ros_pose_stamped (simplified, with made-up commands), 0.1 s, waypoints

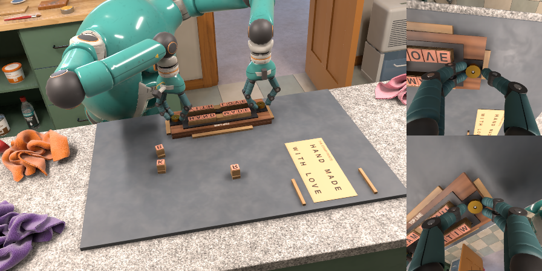R 375 -177 920, 1 0 -100, -98 -18 0, 27, tips 0 -23 146, 12 22 146, -12 22 147. L 568 19 919, 1 0 -100, 69 72 0, 27, tips 0 23 145, 12 -22 146, -12 -21 147. Base. Camera 1116 -920 1605, -52 61 -60, 80 60 -9
right_pose: {position: {x: 0.3749, y: -0.1769, z: 0.9200}, orientation: {x: 0.768, y: -0.640, z: 0.004, w: 0.000}}
right_gripper: {position: 0.0275}
right_thumb: {thumb_x: 0.0000, thumb_y: -0.0227, thumb_z: 0.1458}
right_index: {index_x: 0.0115, index_y: 0.0218, index_z: 0.1464}
right_middle: {middle_x: -0.0115, middle_y: 0.0220, middle_z: 0.1468}
left_pose: {position: {x: 0.5676, y: 0.0193, z: 0.9186}, orientation: {x: 0.372, y: 0.928, z: 0.001, w: 0.004}}
left_gripper: {position: 0.0269}
left_thumb: {thumb_x: 0.0000, thumb_y: 0.0226, thumb_z: 0.1453}
left_index: {index_x: 0.0115, index_y: -0.0215, index_z: 0.1464}
left_middle: {middle_x: -0.0115, middle_y: -0.0214, middle_z: 0.1466}
base: {forward: 0.0000, left: 0.0000, turn_left: 0.000}

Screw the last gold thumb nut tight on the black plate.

right_pose: {position: {x: 0.3753, y: -0.1768, z: 0.9199}, orientation: {x: 0.899, y: -0.439, z: 0.002, w: 0.001}}
right_gripper: {position: 0.0277}
right_thumb: {thumb_x: 0.0000, thumb_y: -0.0224, thumb_z: 0.1457}
right_index: {index_x: 0.0115, index_y: 0.0217, index_z: 0.1471}
right_middle: {middle_x: -0.0115, middle_y: 0.0221, middle_z: 0.1467}
left_pose: {position: {x: 0.5662, y: 0.0209, z: 0.9181}, orientation: {x: 0.136, y: 0.991, z: -0.003, w: 0.005}}
left_index: {index_x: 0.0115, index_y: -0.0217, index_z: 0.1473}
left_middle: {middle_x: -0.0115, middle_y: -0.0211, middle_z: 0.1465}
base: {forward: 0.0001, left: 0.0003, turn_left: 0.000}
